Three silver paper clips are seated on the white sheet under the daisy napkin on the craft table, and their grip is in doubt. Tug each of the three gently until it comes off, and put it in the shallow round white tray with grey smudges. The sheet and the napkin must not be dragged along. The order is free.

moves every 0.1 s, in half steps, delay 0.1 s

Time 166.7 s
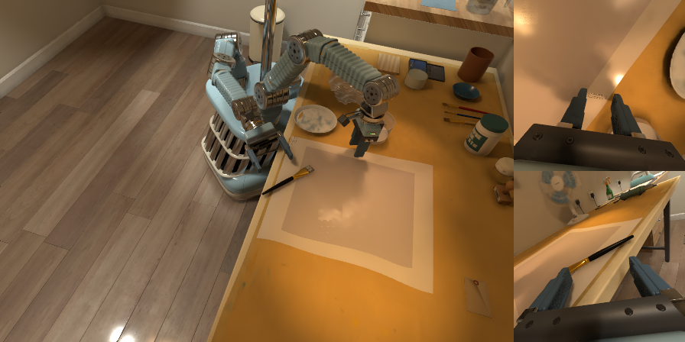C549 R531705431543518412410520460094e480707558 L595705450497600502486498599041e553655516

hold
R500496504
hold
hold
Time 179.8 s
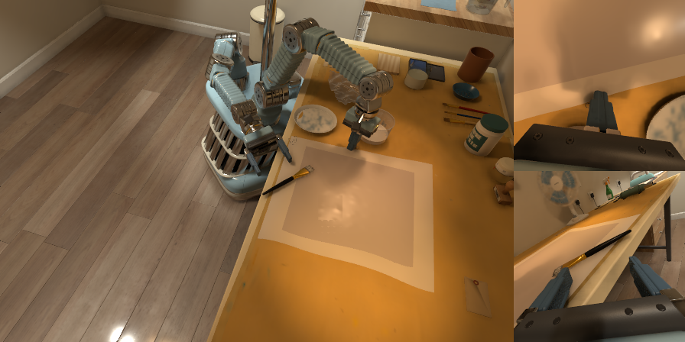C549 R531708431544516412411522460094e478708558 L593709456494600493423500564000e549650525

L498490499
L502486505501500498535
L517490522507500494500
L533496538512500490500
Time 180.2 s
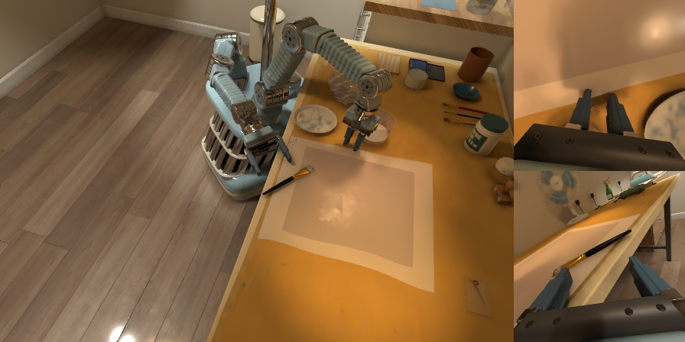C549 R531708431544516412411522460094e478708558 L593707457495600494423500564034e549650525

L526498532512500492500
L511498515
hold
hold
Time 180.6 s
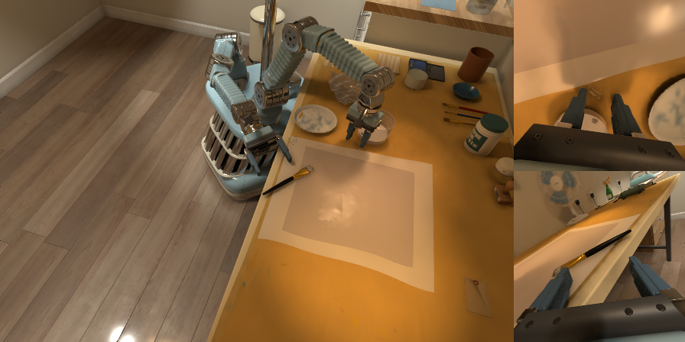C549 R531708431544516412411522460094e478708558 L598707462500600500423500564041e549650526

hold
L501498498500514500497
L502498494500528500500
L505498493500536500497
L505496491500538500500
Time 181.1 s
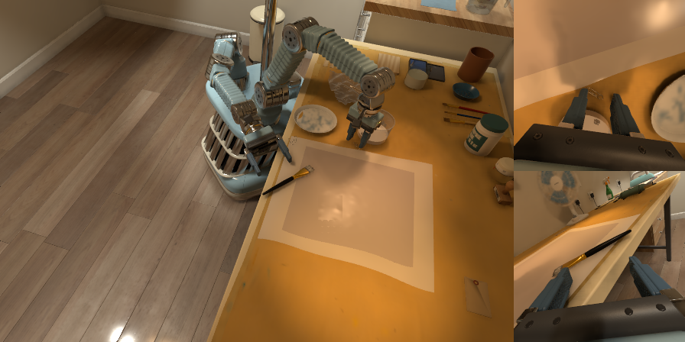C549 R531708431544516412411522460094e478708558 L598707461500600501432500573036e549650525

L504498491498540499497
L504500491498538499500
L502504494500532500497
L501506498500524500500
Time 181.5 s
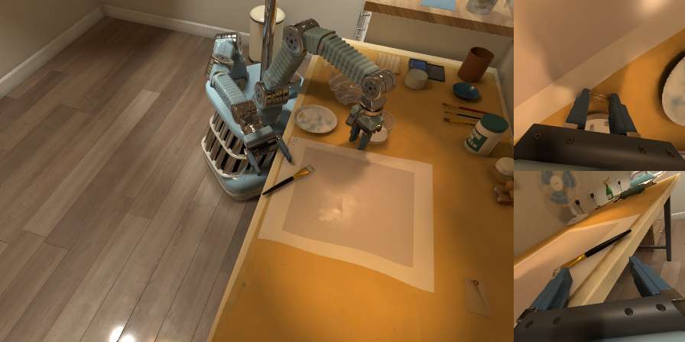C549 R531708431544516412411522460094e478708558 L599708460500600500451500587033e550651523

L498504506500514500497
L498498512
L495498519500500500497
L491498524
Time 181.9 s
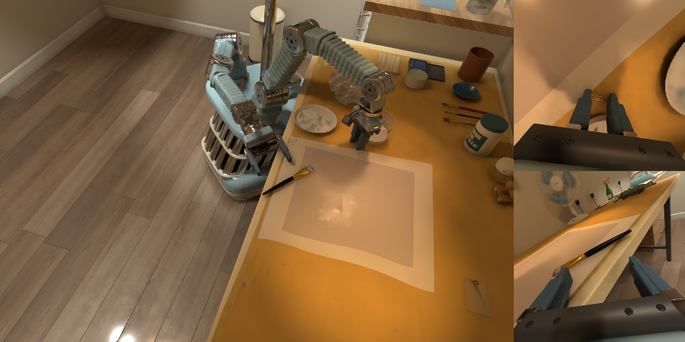C549 R531708431544516412411522460094e478708558 L599709460500600500462500592027e550651524

L487498527500500500497
L490498526
L495494518500500500497e489496506
L499490508500498500520
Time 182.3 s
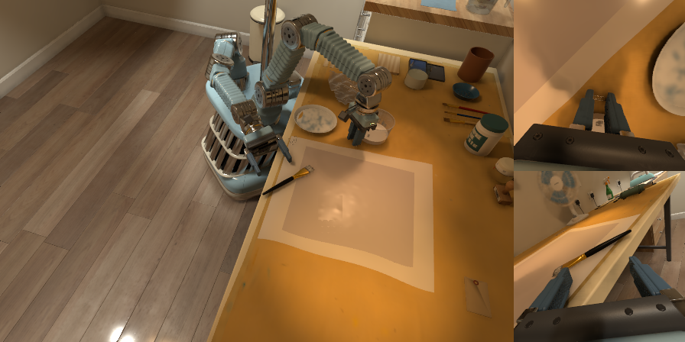C549 R531708431544516412411522460094e478708558 L597709465500600500462500592021e548649529

hold
hold
L499496502
hold
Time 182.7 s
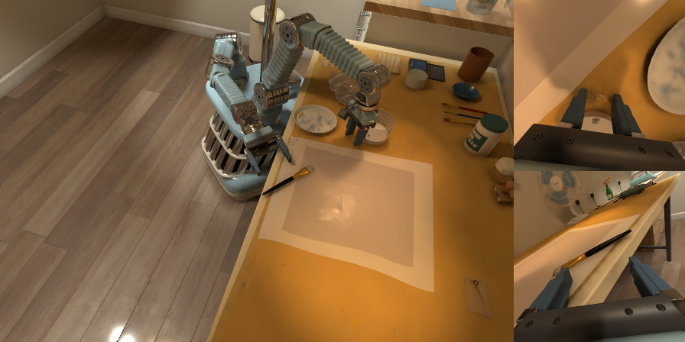C549 R531708431544516412411522460094e478708558 L596708465500600500461500592041e547648529

hold
L510498497503498499500
L515498495505496498500
L513504494
L504506500
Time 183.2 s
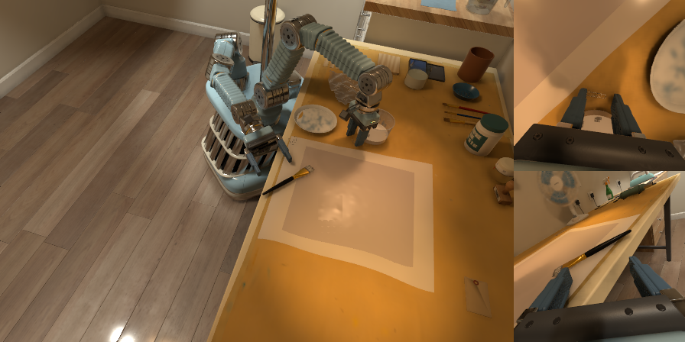C549 R531708431544516412411522460094e478708558 L598708465501600502459499591041e548649526

L501506503
L501504503
hold
hold
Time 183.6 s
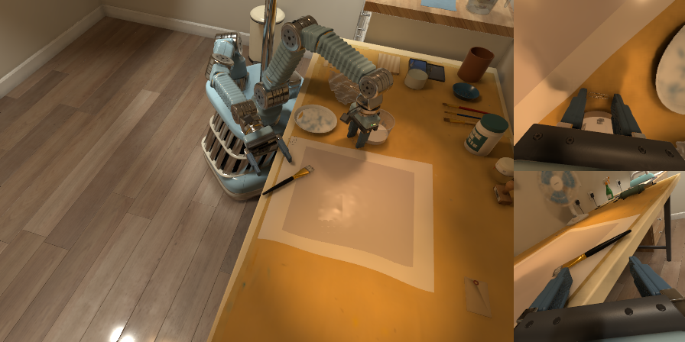C549 R531708431544516412411522460094e478708558 L598709464501600502459498591041e548649526

L502500501500498500500
hold
L502498501
L502496501500500500497
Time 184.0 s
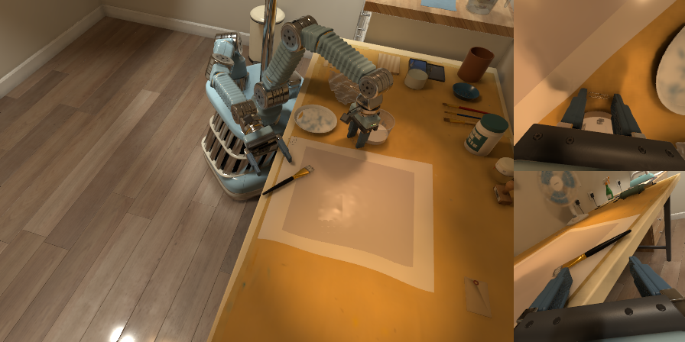C549 R531708431544516411411522460094e479708558 L598709464501600502459499591041e548649526

hold
hold
L499498502500500500497
hold
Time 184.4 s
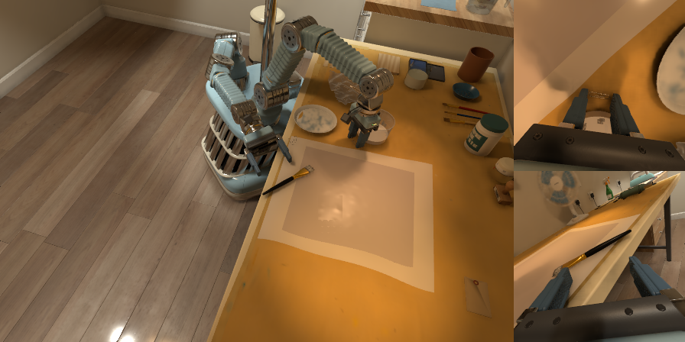C549 R531708431544516412411522460094e478708558 L599709464501600502459498591038e548649526

L499496502500500500497
hold
hold
hold
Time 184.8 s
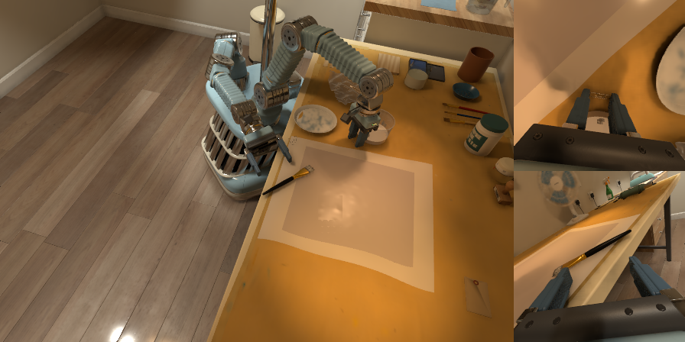C549 R531708431544516412411522460094e478708558 L598709464501600502459498591032e548649526

hold
L501494503
L499488504
L495474507
L489464513
L477460526500502500500
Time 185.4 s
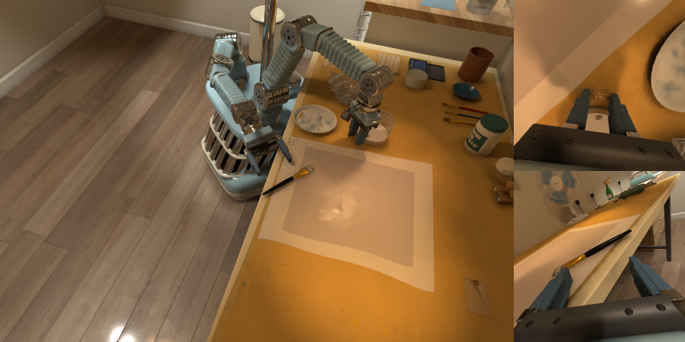C549 R531708431544516412411522460094e478708558 L598706465501600502459498591032e548649527

L463466540500504500500
L451476556500506500500
L442488563500506500500
L438496568500506500500
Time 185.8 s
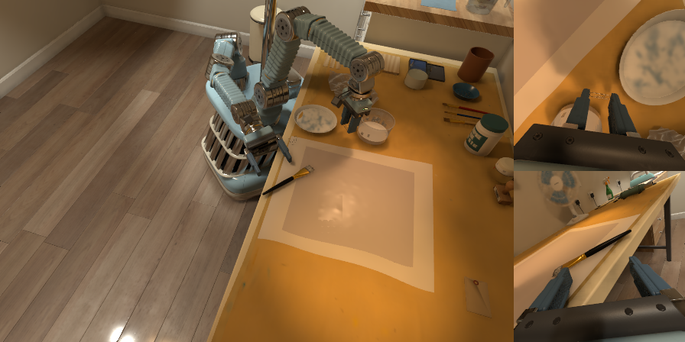C549 R531708431544516412411522460094e478708558 L590701474502600502461499592032e543646535

L437500570500506500500
L444510562501506503500e458494565
L453518551501504503500
L467528537
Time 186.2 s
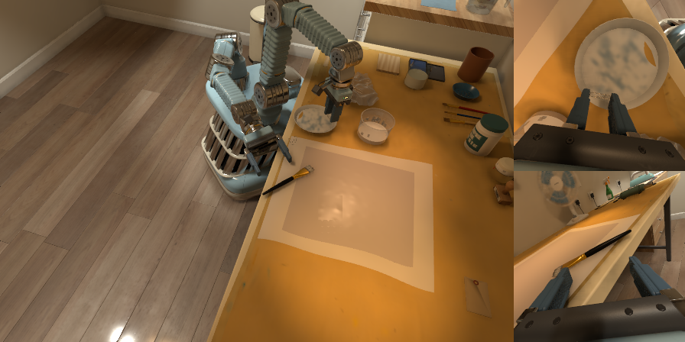C549 R531708431544516411411522460094e479708558 L578702486502600502465499594032e534644551

L481528523500502500500
L491522512
L498512506
hold
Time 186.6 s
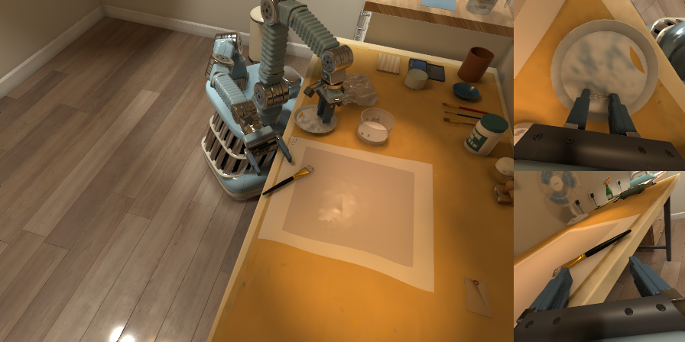C549 R531708431544516411411522460094e479708558 L574708490502600502466499594032e530644557

hold
hold
L500498500500500500509
hold
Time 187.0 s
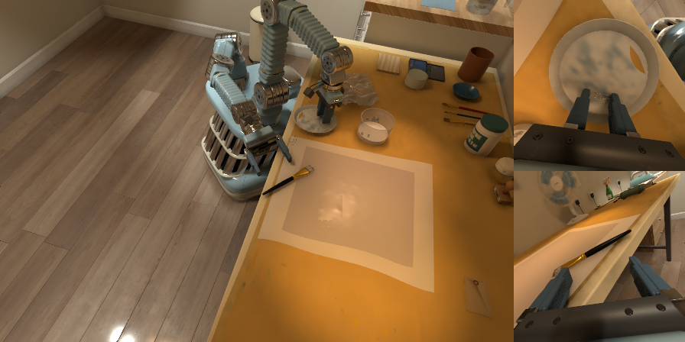C549 R531708431544516411411522460094e479708558 L574708490502600502466499594035e530644557

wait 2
R501508503 L501496503
L499490502
R501510503 L498484499
R501512503 L488472491
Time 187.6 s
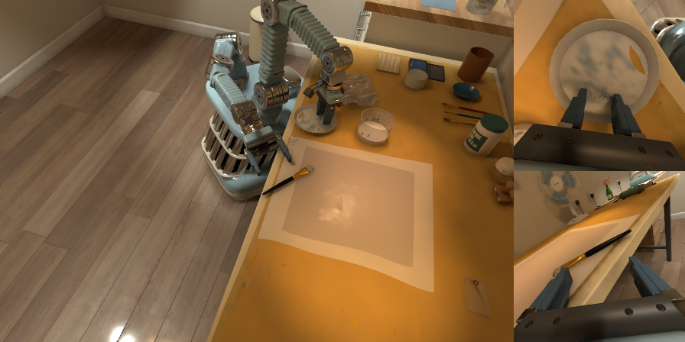C549 R531708431544516411411522460094e479708558 L574707490502600502466499594041e530644557

R499514502 L479464481
L462466464497500501500
L446474450
R501514503 L435486441495502502500
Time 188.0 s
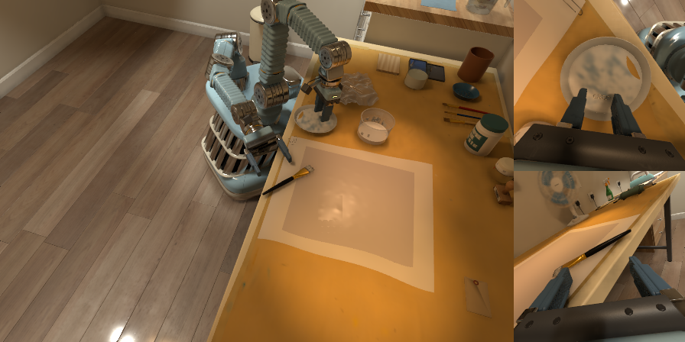C549 R531708431544515411411523460094e478708558 L570702486502600501466499594041e531644556

L429494434
L428498432495502502500
L428500432495502502500
L432504438493502502500
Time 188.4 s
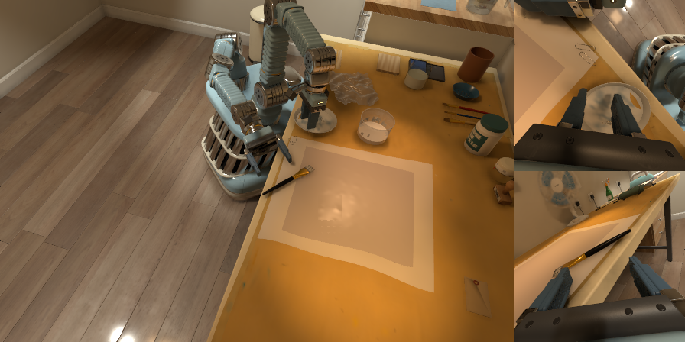C549 R531708431544515411411523460094e478708558 L556700473501600499467501594041e532644550

L440508445493502502500
L457518460
L471526474
L486524486
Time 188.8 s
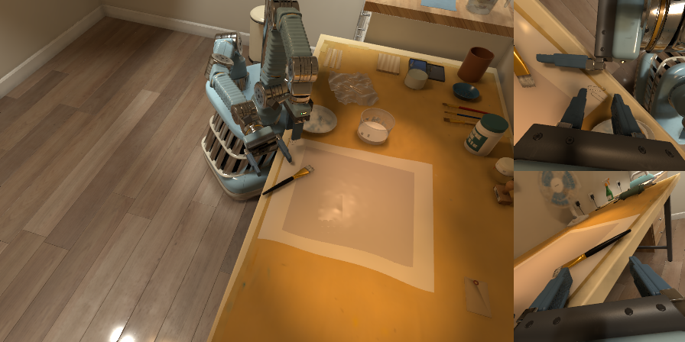C549 R531708431544515411411523460094e478708558 L544703462500600496468504595041e535644544

L494516493
L498506499
hold
hold
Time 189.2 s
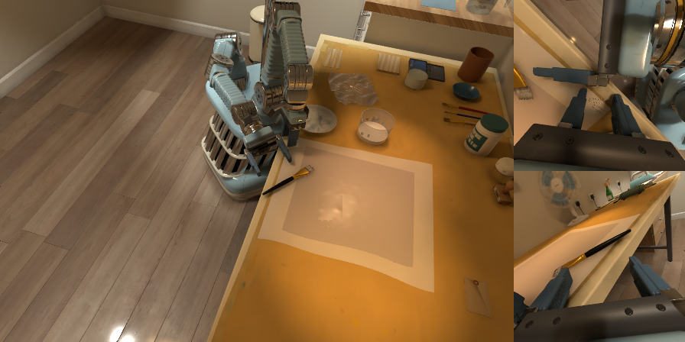C549 R531708431544515411411523460094e478708558 L542707460500600496468504595041e535644542

hold
L502502501500498500500
L502506501500494500500
L502506501
L501504503
